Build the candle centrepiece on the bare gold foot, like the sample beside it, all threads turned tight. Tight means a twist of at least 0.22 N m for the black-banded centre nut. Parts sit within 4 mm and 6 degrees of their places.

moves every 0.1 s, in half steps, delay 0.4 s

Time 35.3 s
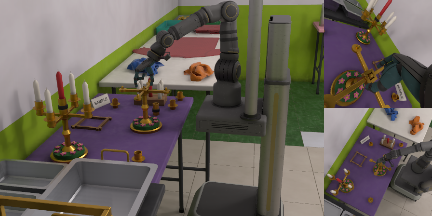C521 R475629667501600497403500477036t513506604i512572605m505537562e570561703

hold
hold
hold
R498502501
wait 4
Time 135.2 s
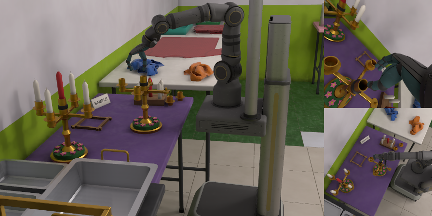C521 R469612672499600501403499522043t513512604i520567605m506567605e573561682

R565572605500464498500
R566576601500466498500
R566576599500466500500
R566576599502466500500
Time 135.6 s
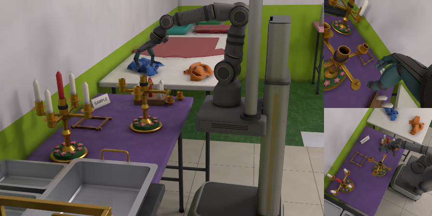C521 R478616695499600500400499497043t513512604i520567605m506567605e581561684

R566576599502466499500
R568576599502466499500
R566576599500466498500
R567576597500466498500
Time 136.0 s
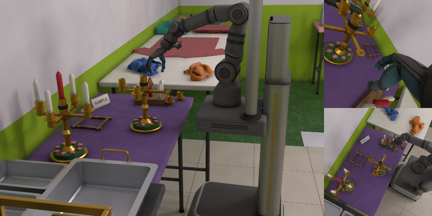C521 R490630714499600499403499475043t513512604i520567605m506567605e581561690

R567576597502466499500
R562574589502468500500e416526574
R555572579502470500500
R540564557500480500500
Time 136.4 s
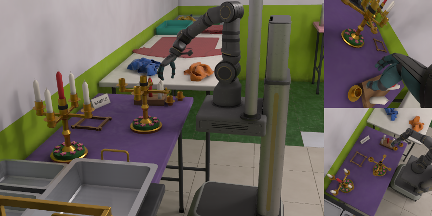C521 R503644732499600499411499455043t513512604i520567605m506567605e571560697

R523554532
R507536512502496499500
hold
hold
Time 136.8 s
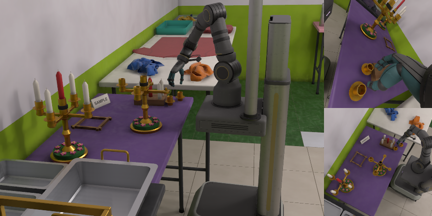C521 R514658749499600499422499438043t513512604i520567605m506567605e555564710

R500500500
hold
hold
hold
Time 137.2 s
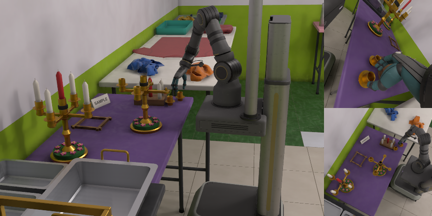C521 R517666753500600500425500434043t513512604i520567605m506567605e550568716

hold
hold
R498500500
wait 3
R500516502t500501500
R500530502t500506500i500497500m500497500
R500538502t500502500i500498500m500498500
R498534501t500506500i500497500m500497500
R500522500t500499500i500499500m500499500
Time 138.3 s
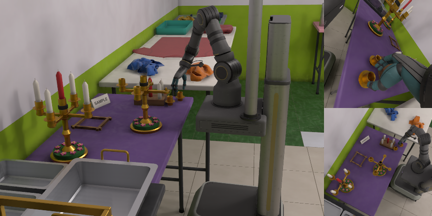C521 R517666753500600500425500434043t513512604i520567605m506567605e550567716

R500510500
R500502500
Rt500502500i500497500m500497500
Rt500508500i500492500m500491500
